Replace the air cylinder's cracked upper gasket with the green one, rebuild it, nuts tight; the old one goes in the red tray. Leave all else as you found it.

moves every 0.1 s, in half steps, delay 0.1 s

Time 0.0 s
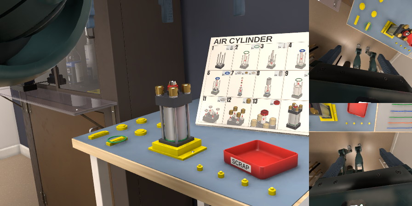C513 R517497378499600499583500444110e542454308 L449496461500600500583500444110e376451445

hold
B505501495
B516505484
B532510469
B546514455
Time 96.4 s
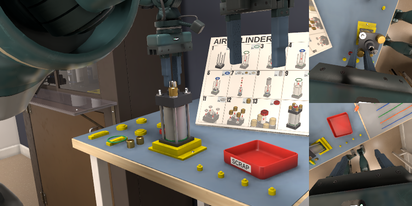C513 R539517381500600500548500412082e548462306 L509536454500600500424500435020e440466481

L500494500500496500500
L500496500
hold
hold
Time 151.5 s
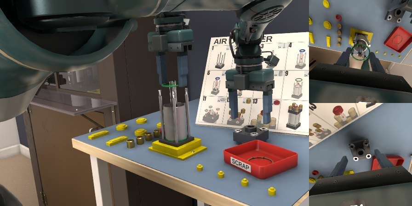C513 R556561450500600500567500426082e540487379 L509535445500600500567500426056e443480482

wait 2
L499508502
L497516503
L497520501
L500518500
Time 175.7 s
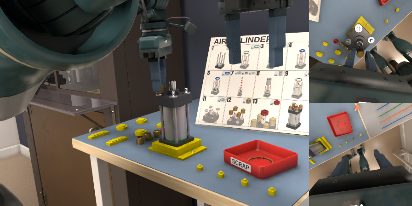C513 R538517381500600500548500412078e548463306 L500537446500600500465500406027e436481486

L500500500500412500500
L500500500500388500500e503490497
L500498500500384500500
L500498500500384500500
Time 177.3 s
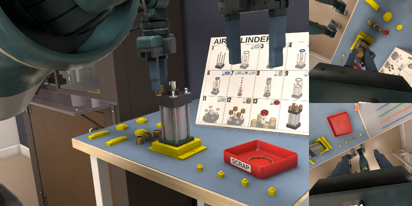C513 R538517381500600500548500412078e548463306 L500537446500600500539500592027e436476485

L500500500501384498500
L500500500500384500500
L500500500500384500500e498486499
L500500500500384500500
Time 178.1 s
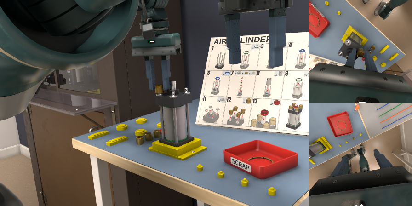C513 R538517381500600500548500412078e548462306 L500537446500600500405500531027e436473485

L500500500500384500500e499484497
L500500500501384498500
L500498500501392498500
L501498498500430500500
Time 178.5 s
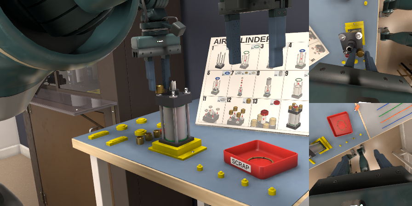C513 R538517381500600500548500412078e548463306 L500537446500600500413500451027e436471484

hold
L500502500500496500500
L500502500500500500494
hold
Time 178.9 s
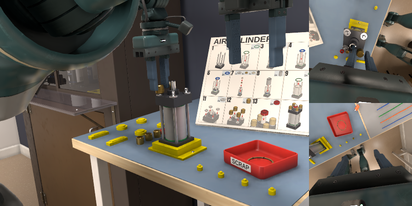C513 R538517381500600500548500412078e548463306 L500537446500600500425500434027e436470484

L500500500
L498500499500500500494
hold
hold
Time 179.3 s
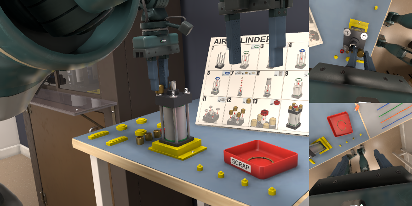C513 R538517381500600500548500412078e548463306 L500537446500600500425500434021e436470484

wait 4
L500500500500546500500
L500500500499592502500
L500500500499614502500
L500500500500616500500
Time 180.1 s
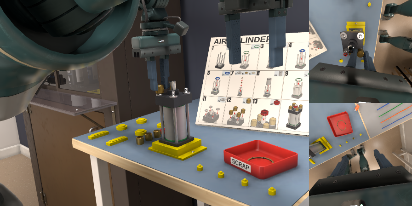C513 R538517381500600500548500412078e548463306 L500537446500600500408500460021e436471484

L500500500500616500500
L500500500500616500500
L502500501499616502500e499506502
L502500501499616502500
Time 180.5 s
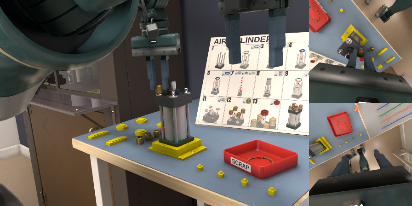C513 R538517381500600500548500412078e548463306 L500537446500600500408500540021e436474485

L502500501500616500500
L502500501500616500500
L503500499500616500500
L503500499500616500500
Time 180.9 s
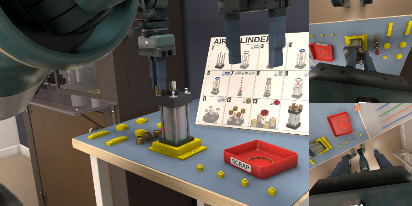C513 R538517381500600500548500412078e548462306 L500537446500600500468500595021e436475485

L503500499500618500500e500502500
L503500499498618499500
L503500499497616501500
L503500499499616502500
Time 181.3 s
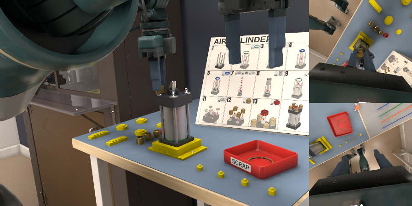C513 R538517381500600500548500412078e548463306 L500537446500600500548500587021e436476485

L503500499500616500500
L501500498498616499500
L501502498498616499500
L501500498500616500500e500500500
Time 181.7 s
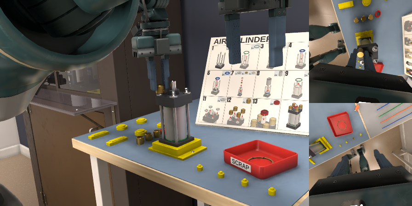C513 R538517381500600500548500412078e548463306 L500537446500600500597500524021e436478486

L501500498500616500500
L501500498499616502500
L501500498499616502500
L501500498499616502500
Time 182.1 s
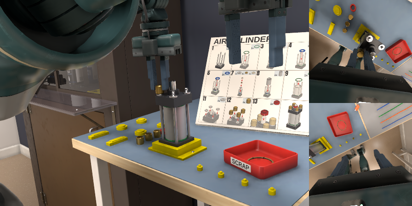C513 R538517381500600500548500412078e548462306 L501537446500600500583500445021e436479486

L501500498500616500500
L501500498500616500500
L501500498500616500500
L500500500499610502510e500498500
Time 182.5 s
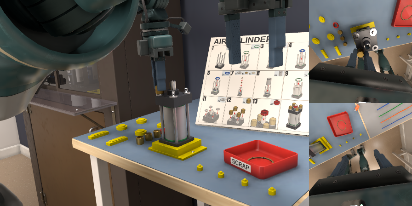C513 R538517381500600500548500412078e548463306 L501537446500600500516500401021e436481486

L500500500499572502506
hold
L500502500500504500500
L500502500500492500500
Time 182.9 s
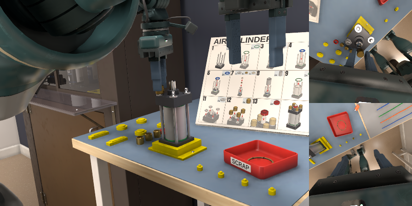C513 R538517381500600500548500412078e548462306 L501537446500600500464500407027e436480486

L500500500501454498500
L500500500501412498500
L500500500500388500500
L500500500500384500500
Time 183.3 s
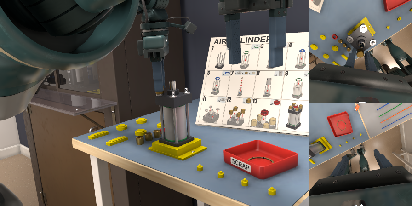C513 R538517381500600500548500412078e548462306 L501537446500600500494500400027e436480486

L500500500500384500500
L498498499500384500500e501486498
L498500499500384500500
L500498500501384498500
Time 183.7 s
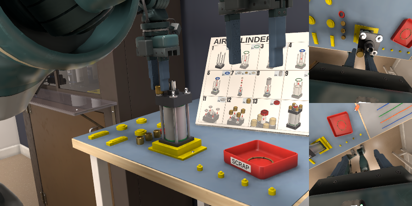C513 R538517381500600500548500412078e548463306 L501537446500600500570500428027e436479486

L500500500501384498500
L499500502500384500500
L499500502500384500500
L500500500500384500500
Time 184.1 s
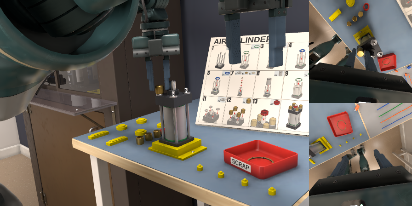C513 R538517381500600500548500412078e548463306 L500537446500600500600500503027e436478486

L500500500501384498500
L500500500501384498500e501488498
L500500500501384498500
L501498498500384500500
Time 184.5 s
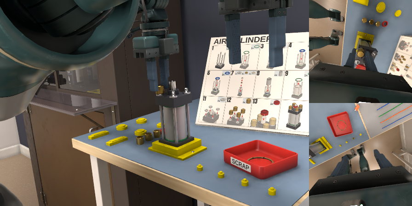C513 R538517381500600500548500412078e548463306 L500537446500600500565500576027e436477486

L500500500500384500500
L500500500500384500500
L500500500501384498500
L500498500501384498500e498486499
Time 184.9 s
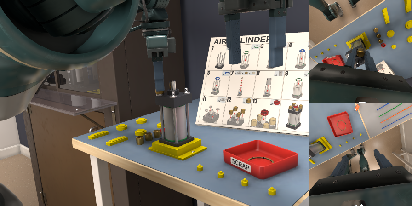C513 R538517381500600500548500412078e548463306 L500537446500600500488500599027e436476485

L500498500501384498500
L500500500500384500500
L500502500500384500500
L500500500500384500500
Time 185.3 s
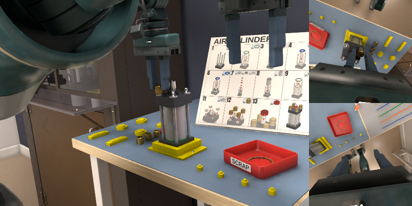C513 R538517381500600500548500412078e548462306 L500537446500600500419500558027e436474485

L500498500500384500500e499486497
L500500500501384498500
L500500500501384498500
L500500500500392500500
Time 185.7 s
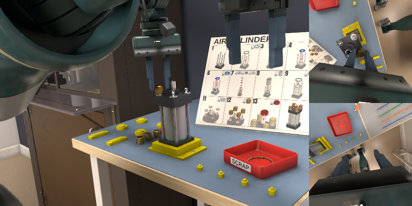C513 R538517381500600500548500412078e548463306 L500537446500600500402500480027e436472485

L500500500500430500500
hold
hold
L500498500500500500494
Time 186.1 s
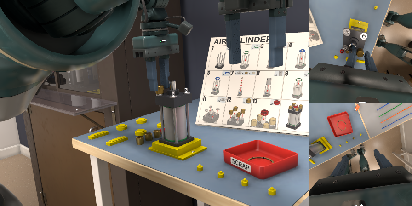C513 R538517381500600500548500412078e548463306 L500537446500600500425500434027e436471484

hold
hold
L500500500500502500494
hold
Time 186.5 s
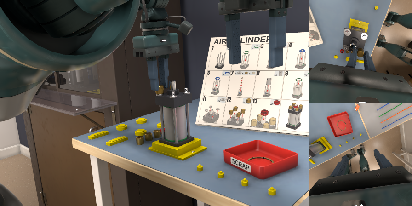C513 R538517381500600500548500412078e548463306 L500537446500600500425500434021e436470484

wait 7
L499500497
hold
hold
L498500499498546499500
L498500499499592502500
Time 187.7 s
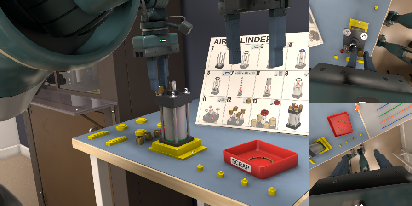C513 R538517381500600500548500412078e548463306 L500537446500600501423500436020e436470484

L498500499499614502500
L498500499499616502500e499504502
L498500499499616502500
L500500500500616500500
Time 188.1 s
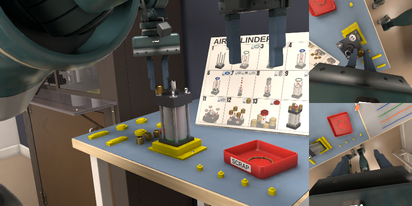C513 R538517381500600500548500412078e548463306 L500537446500600500401500510020e436472485

L501500498500616500500
L501500498500616500500
L501502498499616502500
L500502500499616502500
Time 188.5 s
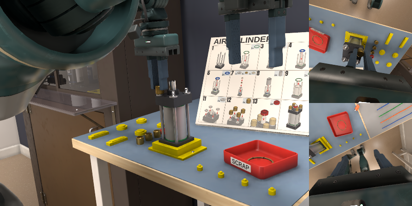C513 R538517381500600500548500412078e548462306 L500537446500600500440500580020e436474485

L500502500500616500500
L501502498500618500500
L501502498500616500500e500502500
L501502498499616502500
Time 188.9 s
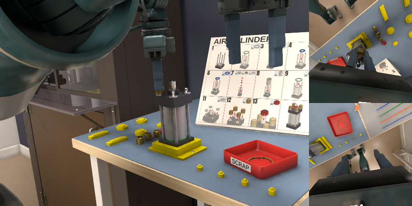C513 R538517381500600500548500412078e548462306 L500537446500600500519500598021e436476485

L501502498499616502500
L501502498499616502500
L501502498497616501500
L502502496497616501500
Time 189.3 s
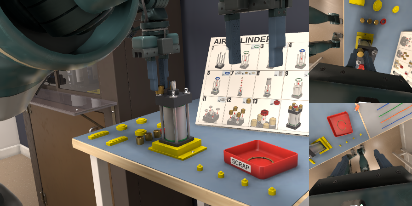C513 R538517381500600500548500412078e548463306 L500537446500600501585500553021e436477485

L502502496499616502500
L501502498500616500500
L501502498497616501500e500500500
L501502498497616501500
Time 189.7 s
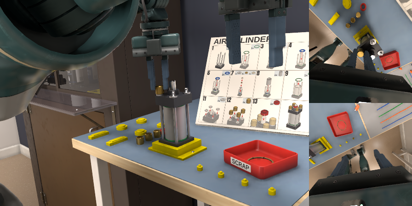C513 R538517381500600500548500412078e548463306 L500537446500600501596500473020e436479486

L501502498499616502500
L501502498500616500500
L501502498500616500500
L501502498500616500500
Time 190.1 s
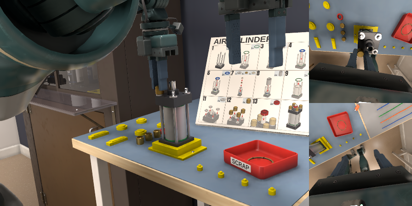C513 R538517381500600500548500412078e548463306 L500537446500600500545500411020e436480486

L501502498499618502500
L501502498499608502510
L500502500500570500506
L500502500500528500500
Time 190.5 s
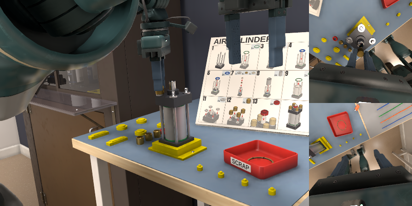C513 R538517381500600500548500412078e548463306 L501537446500600500469500405026e436481486

hold
hold
hold
L500484500
L500466500500496500500
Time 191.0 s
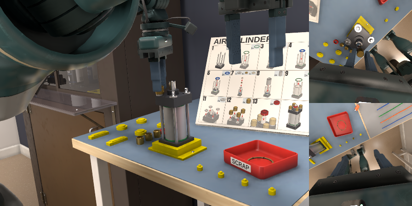C513 R538517381500600500548500412078e548463306 L500537446500600500464500407026e436481486

L497452503500476500500
L493454506500452500500e491466500
L489470510500424500500
L485488513500402500506
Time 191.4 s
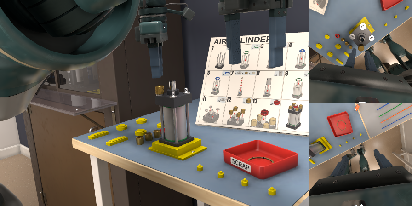C513 R538517381500600500548500412078e548463306 L500528447500600500487500401026e435477486

L485500515500392500500
L485500515501390498500
L485500513501390498500
L485500515500390500500
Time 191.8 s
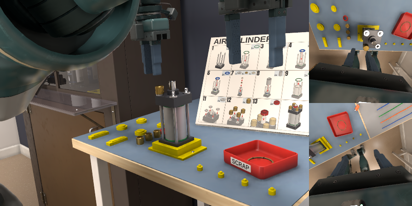C513 R538517381500600500548500412078e548463306 L496527450500600500559500419032e431474487

L485500515500392500500e482490505
L485500515500392500500e481484505
L485500515500390500500
L485500513500390500500
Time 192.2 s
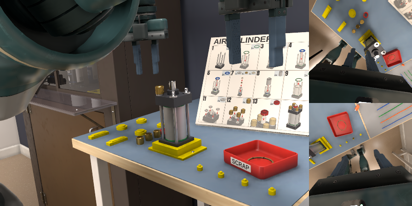C513 R538517381500600500548500412078e548462306 L493527453500600500599500484032e427472489

L485500515500390500500
L485500515501390498500
L485504515501390498500e479488504
L487506514501390498500
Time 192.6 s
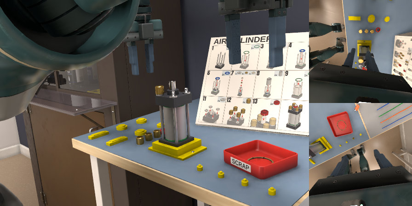C513 R538517381500600500548500412078e548463306 L490527456500600500581500559032e423471490

L487510514500392500500
L485514515500392500500
L485520515500392500500
L485528515501392498500e481500505
